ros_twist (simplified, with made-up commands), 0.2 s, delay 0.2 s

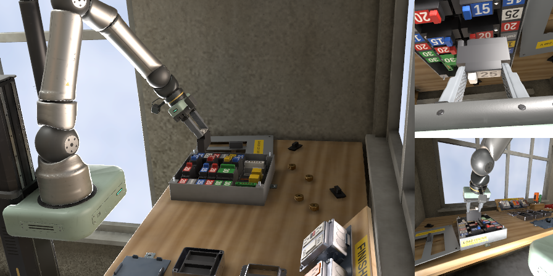R 352 328 169, 57 1 -82, 2 100 3, 49. Camera 779 -1079 703, -26 90 -36, 97 25 -7

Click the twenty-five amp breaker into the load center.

twist: {linear: {x: -0.005, y: -0.001, z: -0.021}, angular: {x: -0.02, y: 0.00, z: 0.01}}
gripper: {position: 0.039}
